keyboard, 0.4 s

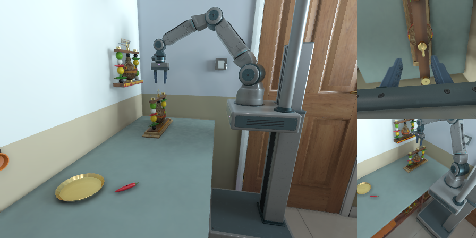R -117 112 1244, 0 100 0, -97 0 24, 50. Base. Camera 434, 0 28 96, 100 -1 0

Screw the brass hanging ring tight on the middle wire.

> d67 r22 s14
